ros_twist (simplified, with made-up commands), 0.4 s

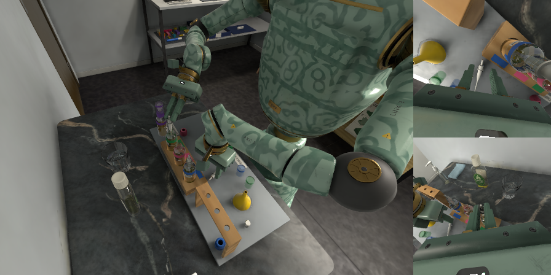R 499 -89 177, 66 49 -57, 59 -81 -1, 11. L 433 76 60, 0 0 -100, 38 -92 0, 36. Base. Camera 645 369 607, -35 -57 -74, -88 47 6

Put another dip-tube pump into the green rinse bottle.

right_twist: {linear: {x: 0.000, y: -0.001, z: -0.068}, angular: {x: 0.00, y: 0.00, z: 0.00}}
right_gripper: {position: 0.008}
left_twist: {linear: {x: 0.000, y: 0.000, z: 0.000}, angular: {x: 0.00, y: 0.00, z: 0.00}}
left_gripper: {position: 0.036}
cmd_vel: {linear: {x: 0.000, y: 0.000}, angular: {z: 0.000}}
